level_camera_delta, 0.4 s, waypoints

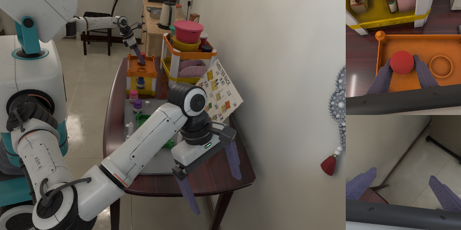R 168 517 429, 41 91 -10, -75 27 -60, 128. L -103 699 1524, 48 87 13, 27 0 -96, 48. Base. Camera 1626, 7 58 81, 99 -12 0

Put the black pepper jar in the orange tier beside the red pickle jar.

R500500500 L500496500500500500512 B500500500
